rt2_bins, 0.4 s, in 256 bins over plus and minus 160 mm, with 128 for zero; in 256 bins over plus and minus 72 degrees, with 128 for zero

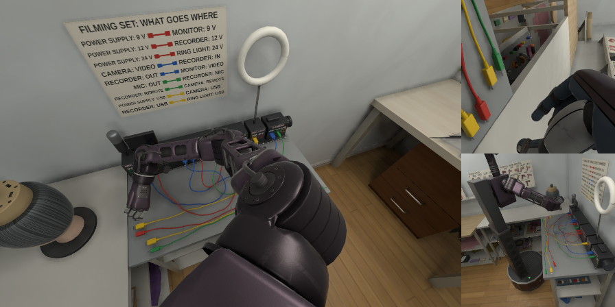R 467 -90 105, 37 52 -77, -80 61 3, 13, tips 13 22 105, 13 57 105, 5 36 62, -8 34 55, -18 33 50. Base. Head -59 52. Camera 89 -67 698, 31 -53 -79, -86 -51 0

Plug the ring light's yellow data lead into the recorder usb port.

0 130 137 81 128 127 126 217 128 128 128 128 128 128 128 128 128 128 128 128 128 128 128 128 128 128 128 128
